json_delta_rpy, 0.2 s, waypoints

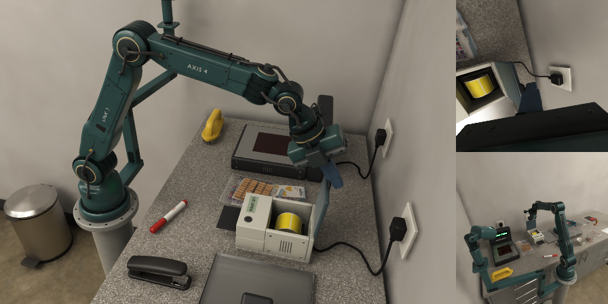R 595 1 218, 56 0 -83, 83 0 56, 0. Camera 508 -617 702, -20 79 -58, 97 25 1

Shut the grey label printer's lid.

{"arm": {"position": {"x": -40.7, "y": 0.1, "z": -3.3}, "rotation": {"roll": 0.1, "pitch": -2.5, "yaw": 0.0}}}
